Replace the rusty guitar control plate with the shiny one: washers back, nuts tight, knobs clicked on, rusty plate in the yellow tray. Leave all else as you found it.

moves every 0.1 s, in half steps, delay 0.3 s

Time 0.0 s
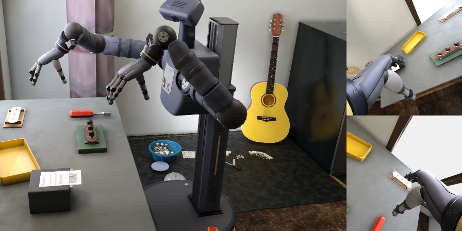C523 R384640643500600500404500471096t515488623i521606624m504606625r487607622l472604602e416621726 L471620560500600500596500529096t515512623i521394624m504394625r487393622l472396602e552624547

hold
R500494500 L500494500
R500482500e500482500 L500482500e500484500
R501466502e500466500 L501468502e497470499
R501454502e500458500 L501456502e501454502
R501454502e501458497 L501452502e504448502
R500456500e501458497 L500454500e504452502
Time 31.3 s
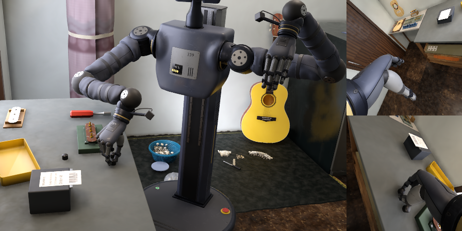C523 R458679562500600500440500420007t516531624i516560625m507545562r490543556l478542551e419640641 L580597556500600500545500589096t515512623i521394624m504394625r487393622l472396602e646601605

R500500500
hold
Rt500504499i500497499
Rt500499500i500499500m499501499
Rt500498500i500501500
Rt500497500i500503500
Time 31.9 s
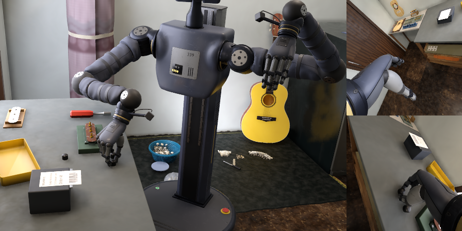C523 R458680562500600500440500420007t516531624i516561625m507544564r489543557l478542551e419640642 L580597556500600500545500589096t515512623i521394624m504394625r487393622l472396602e646601605

Rt500497500i500504500
Rt500493500i500510500m500500502r500500502l500499501
Rt500494500i500512500m500498507r500498504l501498503
Ri499511500m500499504r500500504l501497504
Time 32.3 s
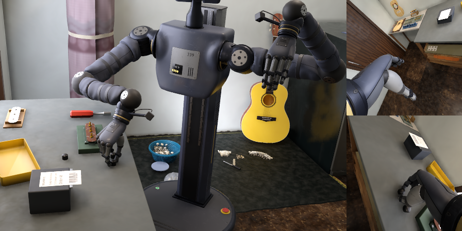C523 R458680562500600500440500420011t515528624i516562625m506545563r489543557l478542551e419640642 L580597556500600500545500589096t515512623i521394624m504394625r487393622l472396602e646601605

Ri499505500m500500506r500498505l500499505
Ri500499500m500500506r500499505
R500494500l500500503
R500484500i500497500m500500502e494488499
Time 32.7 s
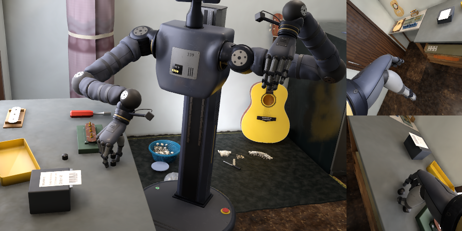C523 R458680562500600500440500420023t515522624i515575625m506544568r490542561l479539556e419640642 L580597556500600500545500589096t515512623i521394624m504394625r487393622l472396602e646601605

R500474500m500500501r500500501l501500502e493482497
R500468500
R500474500m500500501r500500501
R500488500
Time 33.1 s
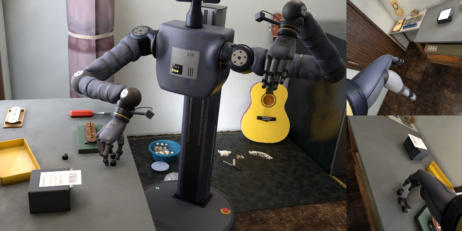C523 R458677562500600500440500420022t515521624i515572625m506544573r490540565l478539559e418638641 L580597555500600500545500589096t515512623i521394624m504394625r487393622l472396602e646601605

hold
hold
Rt500499500i500502500
Rt499492502i499510502
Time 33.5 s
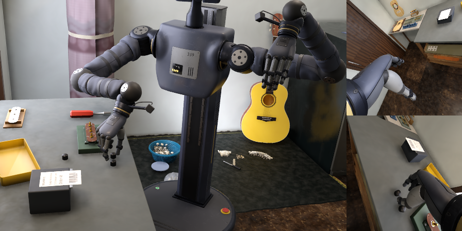C523 R458673561500600500440500420022t515521624i515572625m506543574r490540566l479539560e418636641 L580597556500600500545500589096t515512623i521394624m504394625r487393622l472396602e646601605

Rt499481501i499522501
Rt500472499i500528498
Rt501474497i501523496
Ri501513497
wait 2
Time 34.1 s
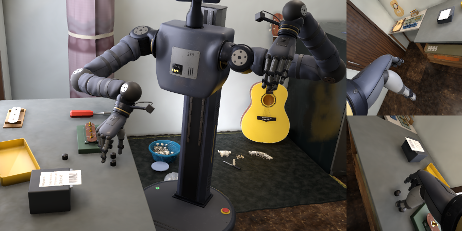C523 R458673561500600500440500420056t515499625i514597626m506544574r490540566l479539560e418637641 L580597555500600500545500589096t515512623i521394624m504394625r487393622l472396602e646601605

hold
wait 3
R498492504500506500500t500513502i500485502
R494482509500512500500t500517501i500482498
R494480509500514500500t500515499i500484496
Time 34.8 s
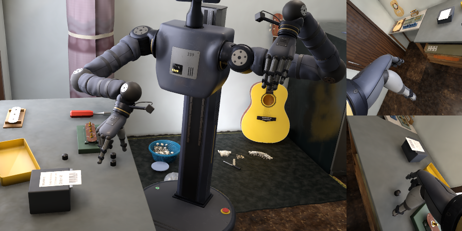C523 R458673561500600500440500420072t515487623i515606624m506544574r490540566l479539560e418637641 L580597556500600500545500589096t515512623i521394624m504394625r487393622l472396602e646601605

R493482511500518500500t500510494i500488486
R485484521500526500500t500510487i501489485
R475488532500536500500t500510484i501490488
R471492537500542500500t500510488i501490495e493496504
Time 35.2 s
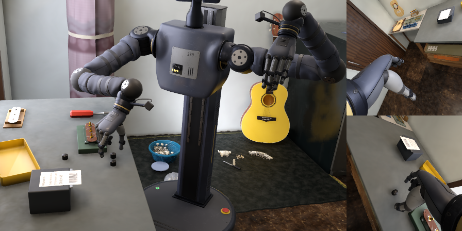C523 R456669564500600500432500427044t515505623i515585619m506544574r490540566l479539560e418636640 L580597556500600500545500589096t515512623i521394624m504394625r487393622l472396602e646601605

R470492538500542500500t501512493i501491499e487478501
R470494538502542499500t501510498i501489500e482468502
R472498539502544499500t502511499i501495500e478448499
R472500539501544502500i501495500e476424496
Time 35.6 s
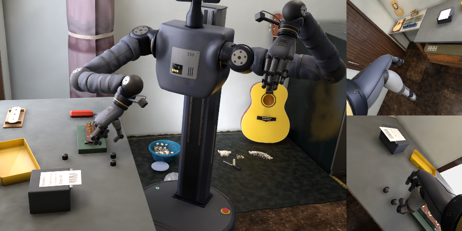C523 R451667570500600499415500447027t516517608i517573608m506544574r490540566l479539560e418636640 L580597556500600500545500589096t515512623i521394624m504394625r487393622l472396602e646601605

R470498538501544502500t501505500e478424499
R470498538502544499500t499497500e483438503
R469500541502544499500t500500498i501493497m500500499r500500498l500500499e485450507
R471502540500542500500t500502500i500499500m500500501r501500500l500499500e488458507
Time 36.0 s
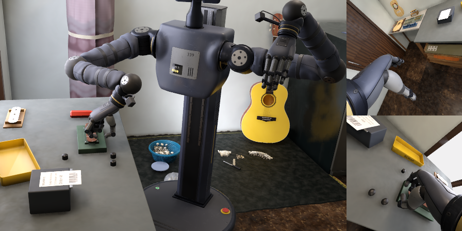C523 R445667579500600499402499478011t518529606i518565608m506544574r490540566l479539560e413624641 L580597555500600500545500589096t515512623i521394624m504394625r487393622l472396602e646601605

R471502537500540500500t500505498i500495498m500500499r500500499l500500499e489466509
R478504528502530499500t500501501i499503502m500500501r500500501l500500501e493474507
R486508518502520499500t500500501e494486506
R490510514500516500500e496496505
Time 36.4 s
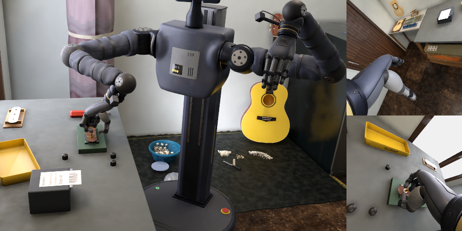C523 R438667588500600499401500511008t518530606i518561607m506543574r490540565l478539559e409613642 L580597556500600500545500589096t515512623i521394624m504394625r487393622l472396602e646601605

R491508513500514500500i500501500e496496505
R494506509e498488501
R498502504e498486501
R501498502500500500500e502492499
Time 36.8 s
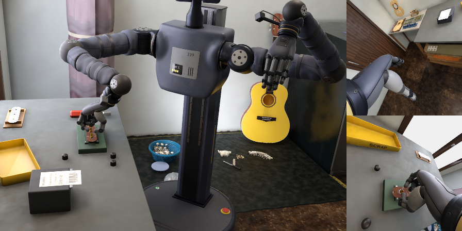C523 R435669592500600499404500528008t517531607i518563608m506543574r490540566l478539560e407609644 L580597555500600500545500589096t515512623i521394624m504394625r487393622l472396602e646601605

hold
hold
hold
hold
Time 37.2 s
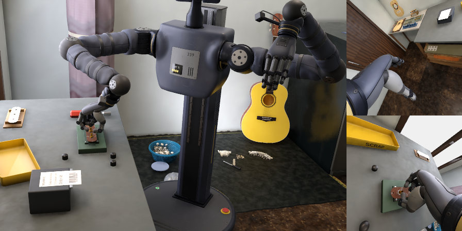C523 R435669593500600500404500529008t517531607i518563608m506543574r490540566l478539560e407607644 L580597556500600500545500589096t515512623i521394624m504394625r487393622l472396602e646601605

R500516500e503492498
R500532500e504490495
R500530500e504492495
R499522498e504494495
hold
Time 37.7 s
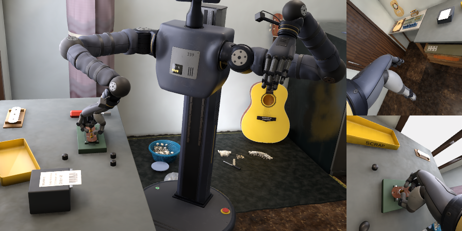C523 R435672593500600500404500529008t517531607i518563608m506543574r490540566l478539560e408606644 L580597556500600500545500589096t515512623i521394624m504394625r487393622l472396602e646601605

R498506501
hold
hold
R500500500i499501501
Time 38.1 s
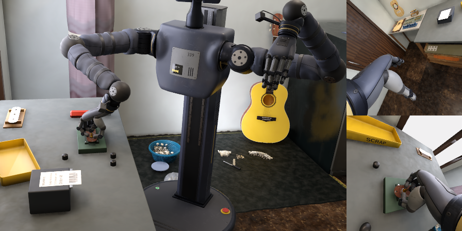C523 R435675593500600499404500529007t517531606i518562607m506543574r490540566l478539560e409605642 L580597556500600500545500589096t515512623i521394624m504394625r487393622l472396602e646601605

R500496500e502484499
hold
hold
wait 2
R500498500500498500500t500505500i501496500
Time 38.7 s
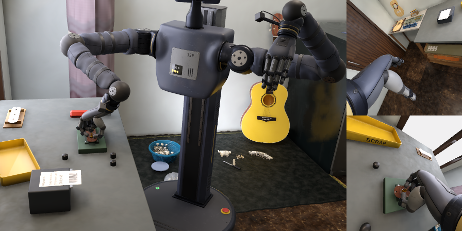C523 R434675593500600500404500529008t517531607i518563608m506543574r490540566l478539560e409603642 L580597555500600500545500589096t515512623i521394624m504394625r487393622l472396602e646600605

R500498500500496500500i501495500e502484499
R500500500500494500500i501495500e503478498
R500500500500494500500t500501500i500495500e503484498
R498500501500490500500t500497500i500495500e499490503
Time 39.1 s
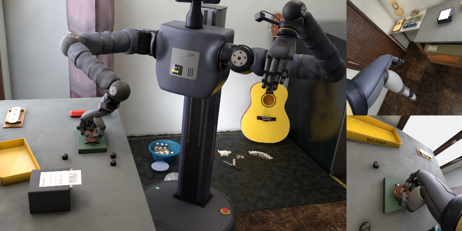C523 R435675593500600500404500528005t517533607i518562608m506543574r490540566l478539560e409603642 L580597555500600500545500589096t515512623i521394624m504394625r487393622l472396602e646600605

R498500501500482500500t500499499i500498499e494492509
R498500501500466500500t501502497i501497497m500500498r500500498l501500498
R500500500500450500500m500500497r500500497l501500497
R500500500500426500500t501505498i501496498m500500497
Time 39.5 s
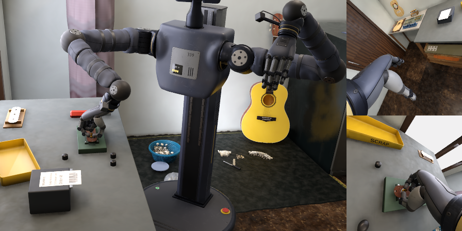C523 R434675593500600500402500521002t517533607i518557609m506543574r490540566l478539560e409599642 L580597555500600500545500589096t515512623i521394624m504394625r487393622l472396602e646601605

R499500498500406500500i501494498m500500497r500500497l500500498
R499500498500398500500t500505498m500500497r500500497l500501498
R499500498500396500500t500506497i501493497m500500497l500501498e460488582
R499502498500396500500
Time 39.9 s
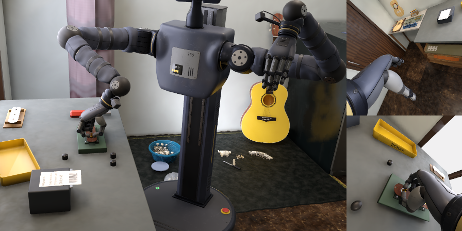C523 R434675593500600500403500474002t518534606i519557607m506543571r490540563l479539557e405597648 L580597555500600500545500589096t515512623i521394624m504394625r487393622l472396602e646601605

R500502500500398500500t501507496i501493496m500500497r500501498l500501498e471494585
R500502500500404500500
R501502502502410499500t501509496i501492496m500501497r500501498l500501498e490482549
R500502500501426497500t502509495i502491495r500501498
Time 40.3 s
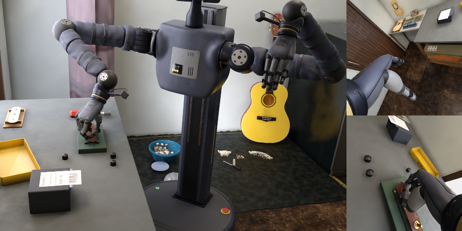C523 R434674592500600500451500413001t517534607i519557608m506544568r490540561l478540555e396594666 L580597556500600500545500589096t515512623i521394624m504394625r487393622l472396602e646601605

R500502500499444498500
R501502502500454500500t502510495i502490495m500501498r500501498l500500498e509468492
R501502502500458500500e510472486
R500502500500460500500e498504501
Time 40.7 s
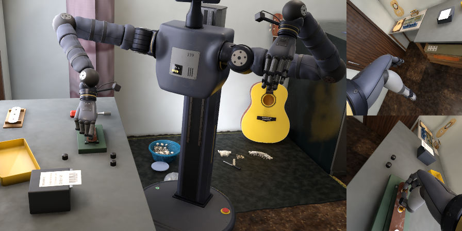C523 R434674592500600500512500401002t517534606i519557608m506544565r490542558l478541553e394591677 L580597555500600500545500589096t515512623i521394624m504394625r487393622l472396602e646601605

R500502500500456500500e488544510
R498502501502452499500
R498502501502450499500
R500502500500448500500
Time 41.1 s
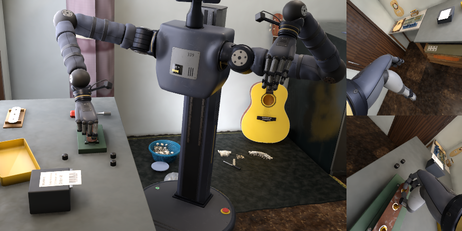C523 R435674592500600500547500412002t517534607i519556608m506545563r490542557l478541551e394590677 L580597556500600500545500589096t515512623i521394624m504394625r487393622l472396602e646601605

R500502500500436500500t502510494r499501499l500501500
R501502502500420500500
R501502502500408500500e517528440
R501502502500400500500
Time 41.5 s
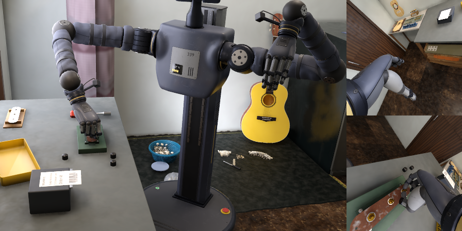C523 R435674592500600500575500433002t517534607i519556608m506545563r490542557l478541551e392598677 L580597556500600500545500589096t515512623i521394624m504394625r487393622l472396602e646601605

R501502502498396501500
R499502503500396500500e541510415
R499502503501396502500
R499502503499394503500e548498422
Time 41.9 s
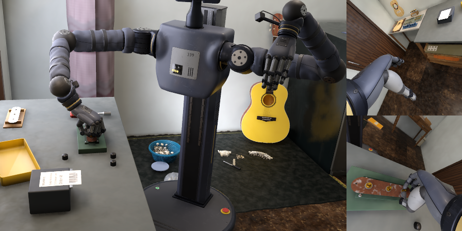C523 R435674592500600500600500509002t517534607i519556608m506545563r489543556l478542551e397606660 L580597555500600500545500589096t515512623i521394624m504394625r487393622l472396602e646601605

R499502503499396503500
R498502501501396502500e546490442
R498502501501396502500
R498502501499396503500e531486466
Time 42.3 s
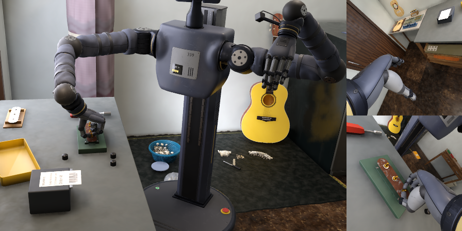C523 R435674592501600499571500571002t517534607i519556608m506545563r489543556l478542551e405607647 L580597555500600500545500589096t515512623i521394624m504394625r487393622l472396602e646601605

R498502501499414503500
R498502501501456502500
hold
hold
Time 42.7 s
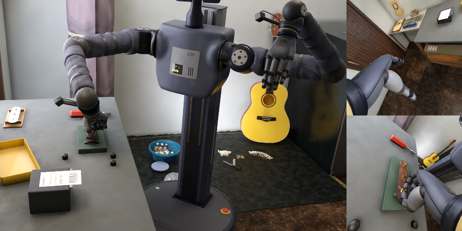C523 R435674593500600500495500600002t517534607i519556608m506545563r489543556l478542551e414604637 L580597555500600500545500589096t515512623i521394624m504394625r487393622l472396602e646601605

R499502498498506501500t502509495i501492496
R499502498498518501500t500503499i500497499
R499502498498554501500t500499500i500501500e490504511
R499502498498590501500t500498500i500502500
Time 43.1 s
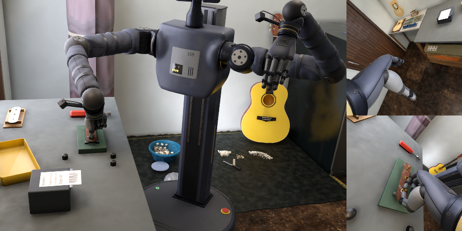C523 R435674593500600501491499600002t518534607i519556608m506545563r489543556l478542551e414604636 L580597556500600500545500589096t515512623i521394624m504394625r487393622l472396602e646601605

R499502498498606501500t500496501i500504500e467514535
R499502498500610500500
R499500498500610500500t500499500i499504500m500499503r500499502l500500501e451506561
R499498498500610500500t500501499m500498506r500498506l501498505
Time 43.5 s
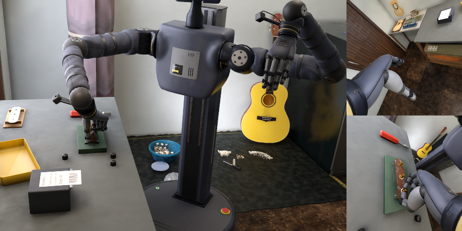C523 R435675592500600500538500592004t517533607i519558608m506545563r489543556l478542551e412605639 L580597555500600500545500589096t515512623i521394624m504394625r487393622l472396602e646601605

R499498498500610500500m500499507e448494582
R497500499497608499500m500500506r500500504l501499503
R497498499497608499500m500500505r500500502l501499504e460484591 Le501500502
R499498498499608498500r500500502
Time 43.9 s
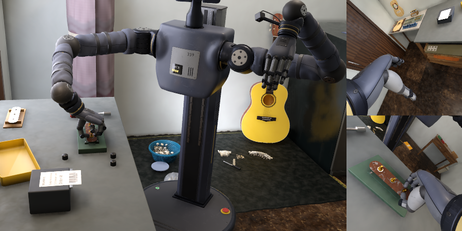C523 R435675592499600501597500524007t517531607i518562608m506544569r490541561l478540555e400607656 L580597555500600500545500589096t515512623i521394624m504394625r487393622l472396602e646601605

R499498498497596499500e480470569
R498498501498584501500m500500501r500500502
R500498500500574500500l500500501
R502498499499562498500m500500501r500499501e505446511
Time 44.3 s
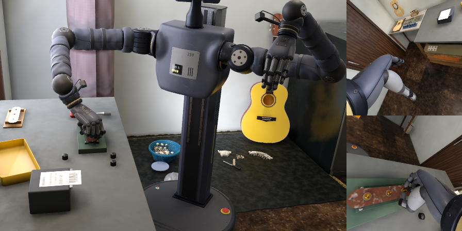C523 R435675592500600501585501448007t517531606i518562608m506543573r490541564l479539559e393602673 L580597556500600500545500589096t515512623i521394624m504394625r487393622l472396602e646601605

R500500500500552500500r500499501
R499500503500548500500e510456496
R501500502500546500500e500490504
R501500502500550500500e491526515
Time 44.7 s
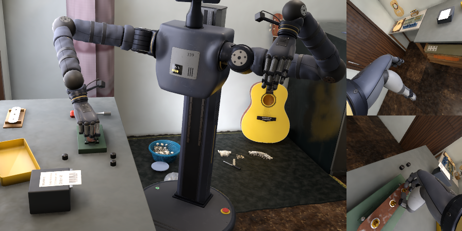C523 R434675592500600500555500416007t517531606i518562608m506543574r490541565l478539559e393594677 L580597556500600500545500589096t515512623i521394624m504394625r487393622l472396602e646601605

R498500501500558500500e488552515
R497500499500564500500e490558506
R496500500498572501500
R497500499498586501500
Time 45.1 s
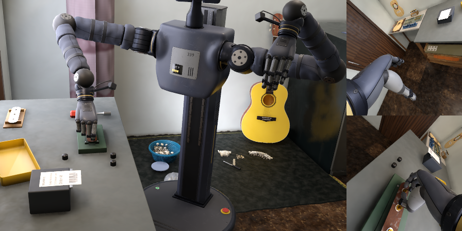C523 R435675592500600501514501401006t517532606i518562608m506543574r490540566l478539560e392594679 L580597555500600500545500589096t515512623i521394624m504394625r487393622l472396602e646601605

R499498498500598500500
R500500500500604500500e525512416
R501502502501608502500
R501500502503610501500e542516405
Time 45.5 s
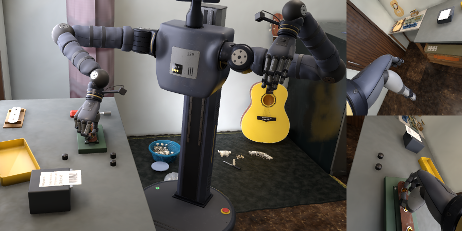C523 R434674592501600500452500412006t517532606i518562608m506543574r490540566l478539560e393602672 L580597556500600500545500589096t515512623i521394624m504394625r487393622l472396602e646601605

R501500502503610501500
R502500503503608501500e550502419
R504502502503608501500e555468423
R503500501503608501500e558448431
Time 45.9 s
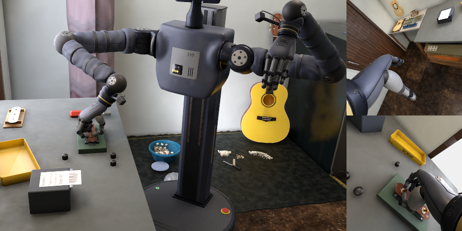C523 R434675592501600499406500466006t517532606i518562608m506543574r490540566l478539560e399605657 L580597555500600500545500589096t515512623i521394624m504394625r487393622l472396602e646601605

R503498501502598499500e551446449
R502498499500558500500
R498498501
R499500503500502500500
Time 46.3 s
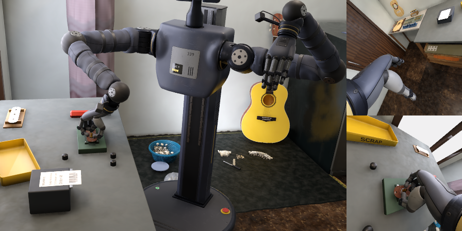C523 R435675593500600500415500552006t517532606i518562608m506543574r490540566l478539560e413597638 L580597555500600500545500589096t515512623i521394624m504394625r487393622l472396602e646601605

hold
hold
R500500500502496499500t500505500i500495500
R498500501500492500500
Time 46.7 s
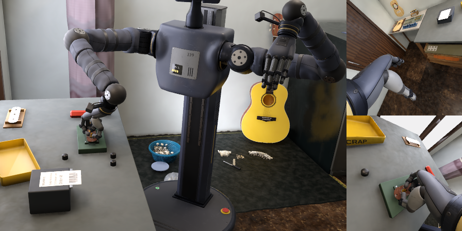C523 R435675593500600500419500559006t517532606i518562608m506543574r490540566l478539560e414597637 L580597556500600500545500589096t515512623i521394624m504394625r487393622l472396602e646600605

R498500501500488500500i500495500
R498500501500486500500t500498500i500495500
R498500501500482500500i500497500e499488503
R498500501500472500500t500500498i500498498
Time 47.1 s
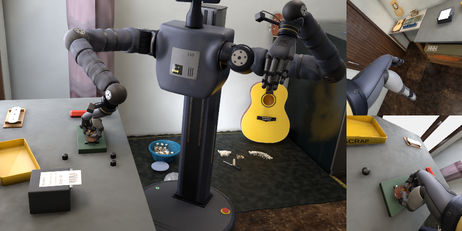C523 R435674593500600500416500554001t517534607i518558608m506543574r490540566l478539560e414596638 L580597556500600500545500589096t515512623i521394624m504394625r487393622l472396602e646601605

R499500498500456500500t501503498i501497497m500500497r500500498l501500498
R499502498500438500500r500500497l501500497
R499500498500416500500t501505498i501496498m500500497e476478534
R496500498499400498500i501494498m500500497r500500497l500500497
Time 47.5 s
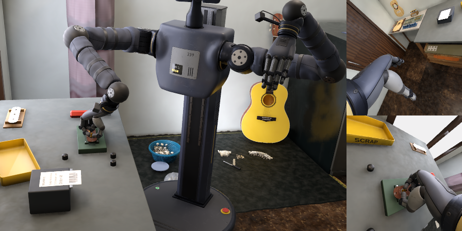C523 R434675593500600500406500534002t517533606i519557607m506543574r490540565l479539559e413594640 L580597556500600500545500589096t515512623i521394624m504394625r487393622l472396602e646601605

R498500497499394498500t501505498m500500497r500500497e461478562
R499502498500392500500t501506497i501494497m500500497l501500498e454494576
R501502497500392500500m500500497r500501497l501501498e444518594
R502502499500394500500e446534602
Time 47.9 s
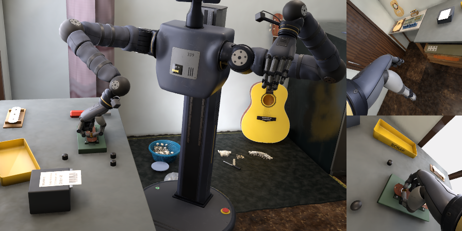C523 R434674592500600500407500463002t517534606i519557608m506544569r490540561l479539556e405589650 L580597556500600500545500589096t515512623i521394624m504394625r487393622l472396602e646601605

R500502500500396500500m500500497r500501497l500500498
R500502500500400500500m500500497l500500498
R502502499500418500500e490486544
R502502499499438498500
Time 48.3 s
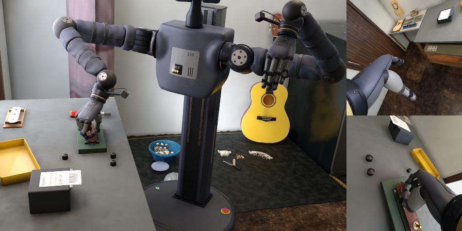C523 R434674592500600501463501407001t517534606i519557608m506544566r490541559l479540553e395593671 L580597556500600500545500589096t515512623i521394624m504394625r487393622l472396602e646601605

R501502502501448497500m500501499r500501499l500501499e507468503
R501502502502450499500
R500502500500454500500
R500502500500458500500e497508499
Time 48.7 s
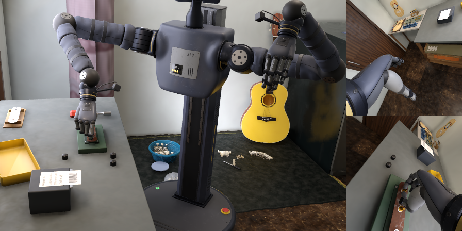C523 R434674592500600500511500401001t517534606i519557608m506544564r490541557l479540552e394590677 L580597556500600500545500589096t515512623i521394624m504394625r487393622l472396602e646601605

R500502500500460500500
R500502500500460500500
R500502500500458500500
R500502500501452502500
